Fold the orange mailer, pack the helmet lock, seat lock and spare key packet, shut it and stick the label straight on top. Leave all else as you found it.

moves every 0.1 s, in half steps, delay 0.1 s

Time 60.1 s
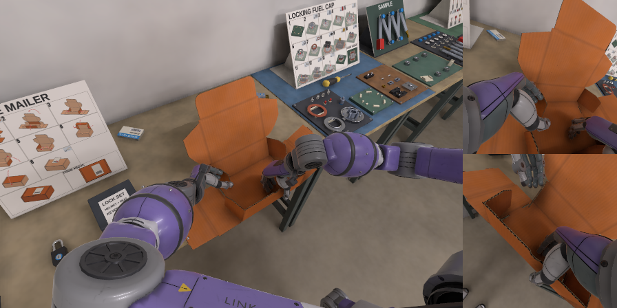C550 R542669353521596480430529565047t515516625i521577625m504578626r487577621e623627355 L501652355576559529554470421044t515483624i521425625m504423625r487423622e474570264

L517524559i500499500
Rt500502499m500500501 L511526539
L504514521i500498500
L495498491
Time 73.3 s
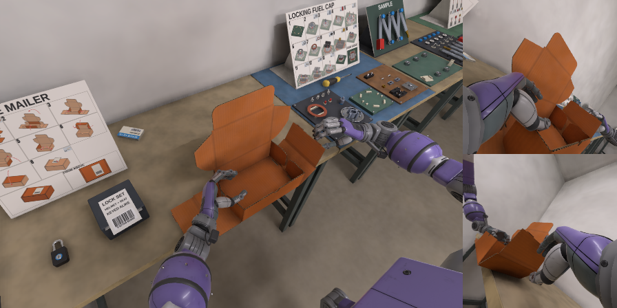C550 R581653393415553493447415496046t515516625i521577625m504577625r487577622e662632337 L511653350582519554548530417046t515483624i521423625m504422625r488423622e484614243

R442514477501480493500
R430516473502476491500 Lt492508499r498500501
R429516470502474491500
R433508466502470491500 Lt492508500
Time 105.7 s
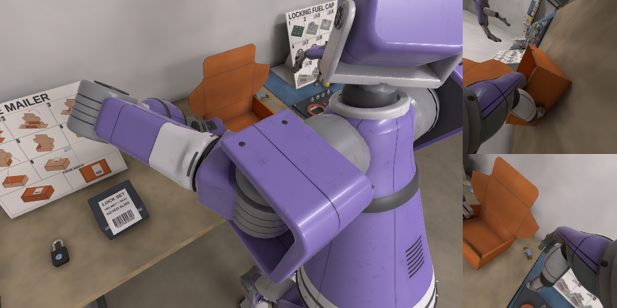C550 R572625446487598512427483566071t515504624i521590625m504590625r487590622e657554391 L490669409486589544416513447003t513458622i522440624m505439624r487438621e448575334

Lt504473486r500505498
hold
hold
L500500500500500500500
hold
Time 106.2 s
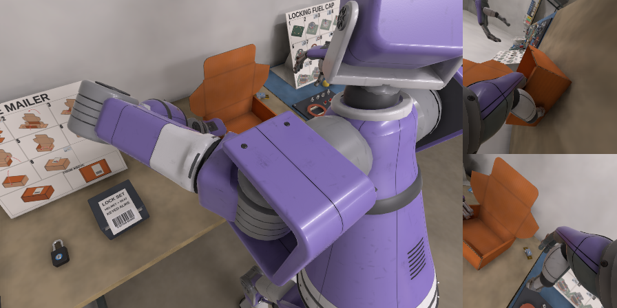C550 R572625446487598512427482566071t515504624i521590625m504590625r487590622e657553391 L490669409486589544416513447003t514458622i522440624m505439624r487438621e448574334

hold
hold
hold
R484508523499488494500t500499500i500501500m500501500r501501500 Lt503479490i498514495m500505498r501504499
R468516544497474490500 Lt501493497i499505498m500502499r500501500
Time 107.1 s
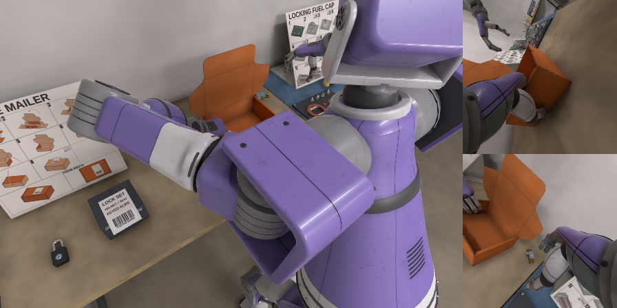C550 R566629457493600506414491550073t515503624i521591625m504591625r488591622e651581400 L490669409486589544416513447007t513461622i523439624m505438624r487438622e448574334

R450558575496448489500 Lt500503500i500497500m500497500r500496500
R442558574497446490500 Lt500506500i500495500m500496500
R439550562499452494500 L500498500t501510501i499493500
R440542552501456496500 L500494500t501509502i499496501m500499501
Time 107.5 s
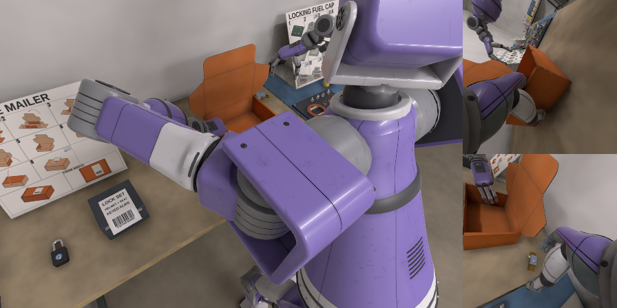C550 R556641472499600500401499514073t515503624i521591625m504591625r488591622e625602413 L490669409486589544416513447013t513464622i523436624m505435624r487434622e448574334

R451536538502466497500 L501474498t501506502i499499501m499500501r500499500
R470528522504480498500 L501450498t501503501i499502501m499500501
R489518511504492498500 L500422500
L501406498t501502500i500499500m500498500r501499500
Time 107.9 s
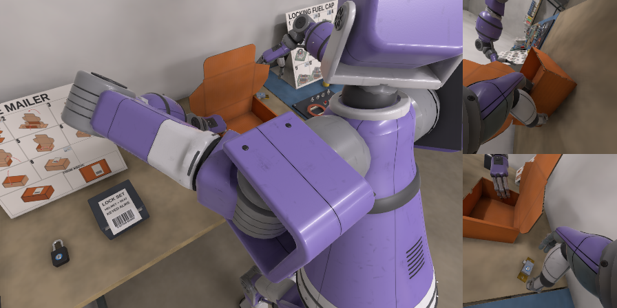C550 R545648479499600499401499489073t515503624i521591625m504591625r488591622e601601421 L490663409486588544416513447025t514473624i521432626m504433625r487432622e448569334

L495410486502498501500t500502500
L490434470504492505500r500499500
L488464463508486509500t500504500i500497500m500497500r500497500e491460465
L488494463509482512500r500497500e480508464
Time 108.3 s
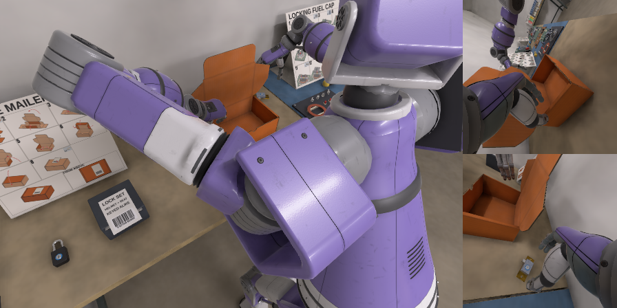C550 R545649480500600500401500488073t515503624i521591625m504591625r488591622e600601421 L489645405482587546418512444028t515475624i521431626m504431625r488431622e448550328

L487510462509480515500e481518472
L485512463509480515500r500499500e488516483
L478516447512472520500t500503500i500497500m500497500r500497500e478534470
L463520421516464525500t500501500i500499500m500499500r500499500e466562446
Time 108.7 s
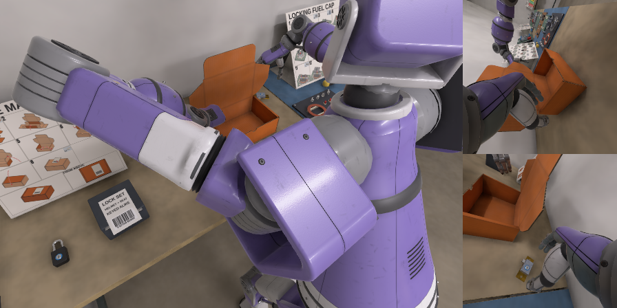C550 R545649480500600500401500488073t515503624i521591625m504591625r488591622e600600421 L486645398469582548425510435034t515478624i521429626m504429625r488428622e445553324

L447518406517462523500t500505500i500495500m500495500r500495500e461582414
L435514404515464519500t500501500i500499500m500499500r500499500e462590377
L425506411509472515500t500506500i500494500m500494500r500494500e477578343
L417500418505478509500t500501500i500499500m500499500r500499500e496554325
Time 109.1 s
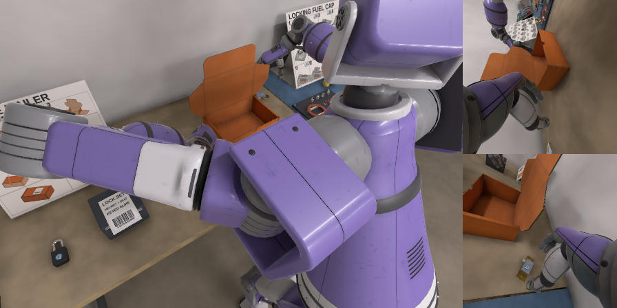C550 R545649480500600500401500488073t515503624i521591625m504591625r488591622e600601421 L475649380444570545443507418041t515481624i521425626m504425625r488425622e437569306

L409496425502484504500t500506500i500494500m500494500r500494500e520534318
L404490428499490502500t500501500i500499500m500499500r500499500e540518324
L400486430497494498500t500506500i500494500m500494500r500494500e554500342
L400488433492498494500t500501500i500499500m500499500r500499500e559490371
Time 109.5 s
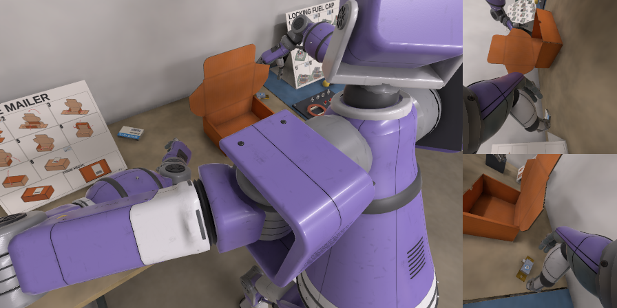C550 R545649480500600500401500488073t515503624i521591625m504591625r488591622e600600421 L456647363436567539453506412050t515485624i521420626m504420625r488420622e441577268

L411488441491502493500t500506500i500495500m500495500r500494500e550488407
Re500498500 L430490453493504492500t500506500i500495500m500494500r500494500e536482444
Re500502500 L442496460493504492500e522476469
Re501504498 L449496465492504494500t500502500m500498500r500499500e512472484
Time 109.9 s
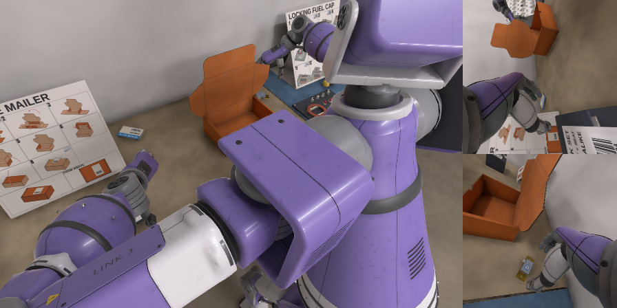C550 R545649480500600500401500488073t515503624i521591625m504591625r488591622e600600421 L437645350440572535453504412060t515491624i521416626m504415625r488414622e451574247

L463494479495502496500t500502500i500498500m500498500r500498500
L478496486497502498500r500499500
L485498491497502498500
L486500489497502498500
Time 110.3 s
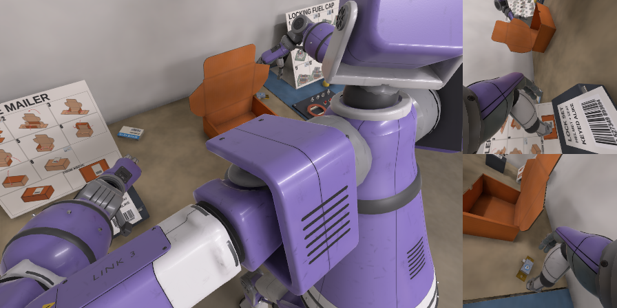C550 R545649480500600500401500488073t515503624i521591625m504591625r488591622e600601421 L429644344444575534451502413067t515494624i521412626m504412625r488411622e453568245

L487500490
L487498487498502496500
L487498487498502496500
L486500492497502498500
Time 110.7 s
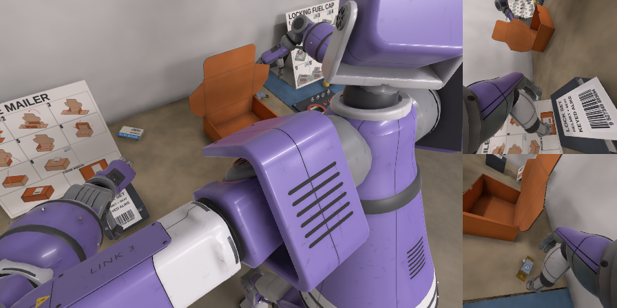C550 R545649480500600500401500488073t515503624i521591625m504591625r488591622e600601421 L426644342446577533450502414067t515494624i521412626m504412625r488411622e452563247

L478498493499500502500
L477498490
L486498492498502496500
L493500492496504495500e490460533
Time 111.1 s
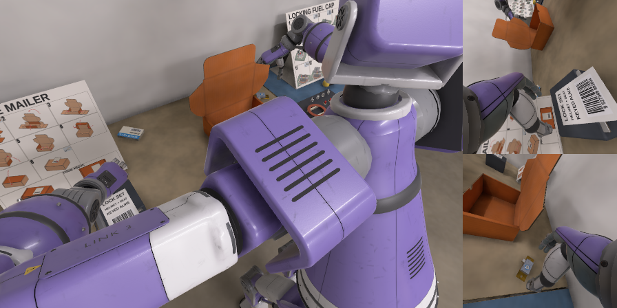C550 R545649480500600500401500488073t515503624i521591625m504591625r488591622e600601421 L422644340445577533450501414067t515494624i521412626m504412625r488411622e451557251

L493502492495504496500
L481500485497504498500
L460502469493506492500e488448561
L440502456487510487500e485444582
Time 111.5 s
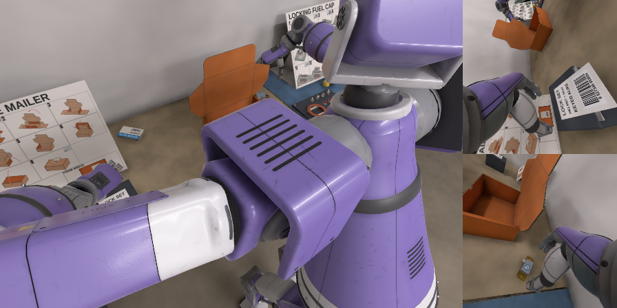C550 R545649480500600500401500488073t515503624i521591625m504591625r488591622e600601421 L420644338449580532447500415067t515494624i521412626m504411625r488411622e449549258

L428502446482516484500e481456599
L419504437478522480500e475488604
L413510430474524478500e468528594
L412520427476522479500e464568569
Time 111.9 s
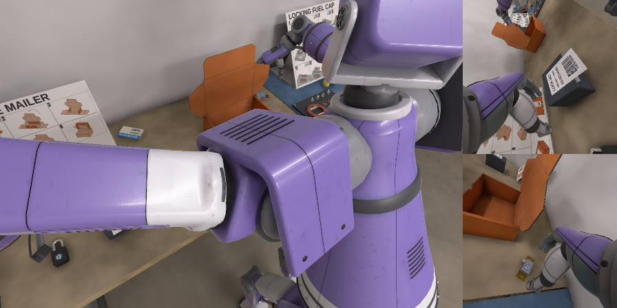C550 R545649480500600500401500488073t515503624i521591625m504591625r488591622e600601421 L406645326462588527438497422067t515494624i521412626m504411625r488411622e444541277

L428524436482516484500e468582544
L461514465491508493500e484550521
Le496514502
hold
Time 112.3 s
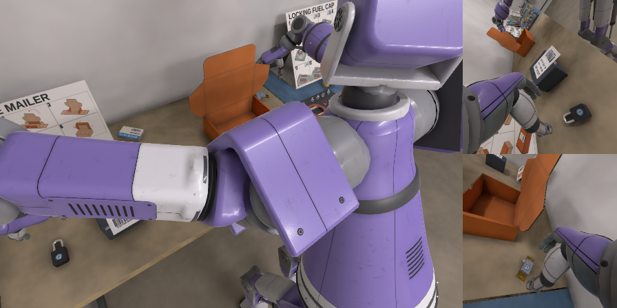C550 R544649480500600500401500488073t515503624i521591625m504591625r488591622e600601421 L392649314476595520428496431067t515494624i521412626m504411625r488411622e439554288

L501502498
hold
hold
L500500497
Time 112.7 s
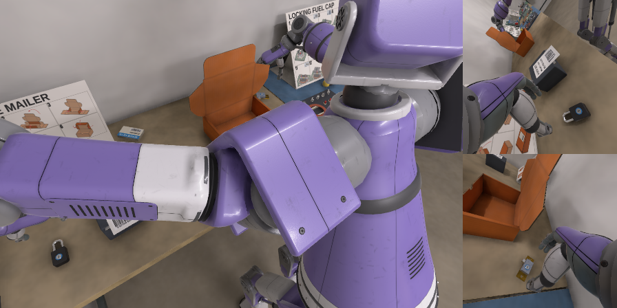C550 R545649480500600500401500488073t515503624i521591625m504591625r488591622e600601421 L392649313475595519428495431067t515494624i521412626m504411625r488411622e439554287

hold
hold
L500500500
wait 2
R500512497e494518498 L501512498498500499500e500514477
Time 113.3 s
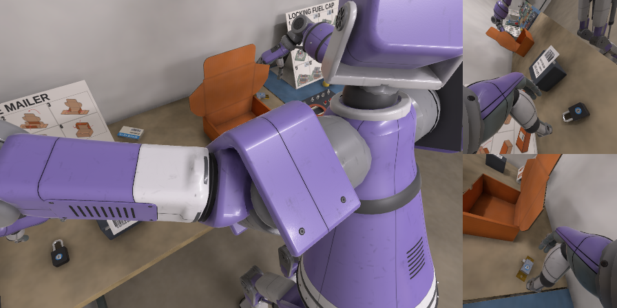C550 R545649480500600500401500488073t515503624i521591625m504591625r488591622e600601421 L392649313475595519428495431067t515494624i521412626m504411625r488411622e439554287

R501532496498500499500e490548497 L502530497e500536452
R501544496e490570497 L501540496e501550443
R502536501e492570501 L500534500e503552447
R499514504502500501500e492548501 L498516503e506540454
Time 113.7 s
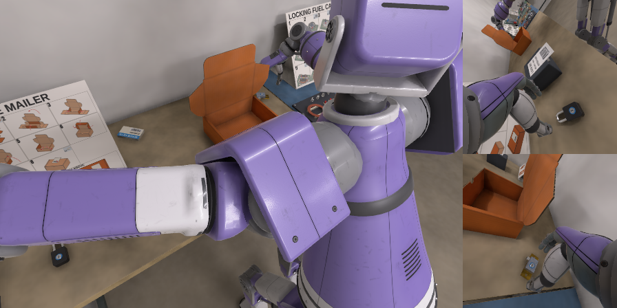C550 R545656479501600499401501488073t515503624i521591625m504591625r488591622e598610420 L393655312476595518428495431067t515494624i521412626m504411625r488411622e439560279

R499496504e493520499 L498500503502500501500e506524466
R499492502502500501500e496502499
hold
hold
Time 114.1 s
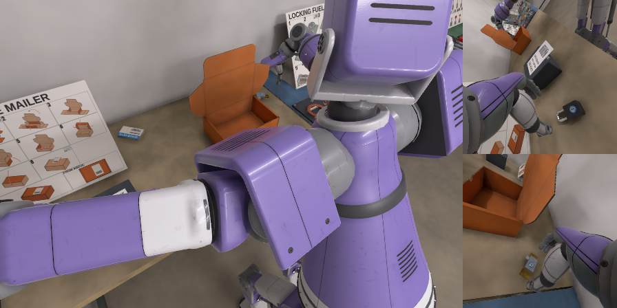C550 R545656480500600500401500488073t515503624i521591625m504591625r488591622e597616420 L392656313475595519428495431067t515494624i521412626m504411625r488411622e440566272

hold
L508524471501500498500t500498500i500499500r500501500
L514546443t501492500i500502500m500502500r500504500
L512552449t500497500i500501500r500501500
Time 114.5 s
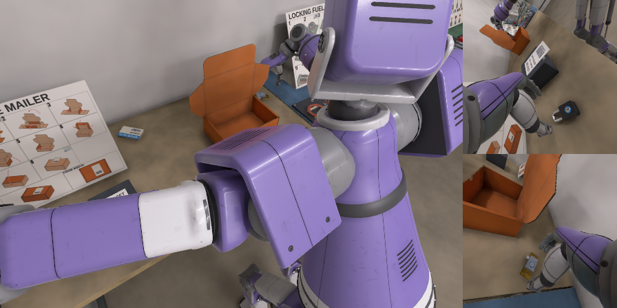C550 R545657480500600500401500488073t515503624i521591625m504591625r488591622e597616420 L393659309476595519428496431067t515493624i521412626m504411625r488412622e440567271

L505544474t500496500i500504500m500505500r500505500
L503544487t500498500m500505500
L502540491i500504500m500505500r500504500
L501526496i500501500m500501500
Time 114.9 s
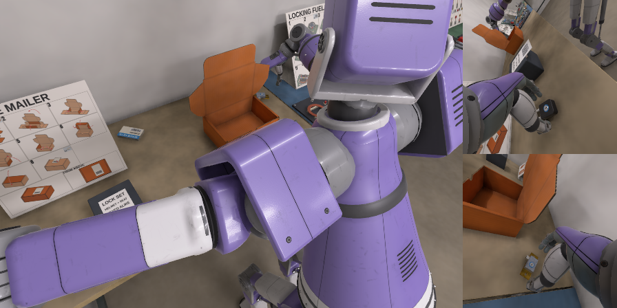C550 R545657480500600500401500488073t515503624i521591625m504591625r488591622e597616420 L395669303476595519428496431057t515488624i521416626m504417625r488417622e440574268

L500510500t500491500i500504500m500502500
Lt500499500i500502500m500501500
Lt500496500i500503500m500502500
Lt500499500m500503500r500503500
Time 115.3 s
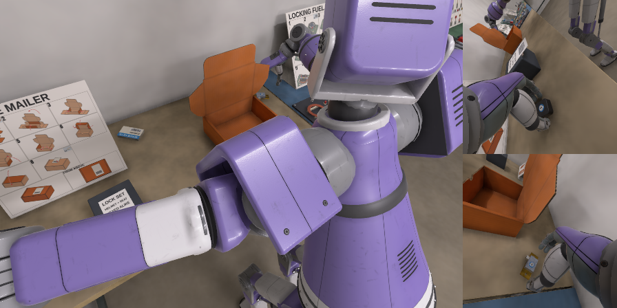C550 R545657480500600500401500488073t515503624i521591625m504591625r488591622e597616420 L395671303476595520428496431050t515484624i521418626m504419625r488418622e440576268

Lt500493500i500508500m500508500r500508500
Lt500489500i500512500m500512500r500512500
Lt500490500i500512500m500512500r500513500
Lt500501500i500503500m501500500r500505500
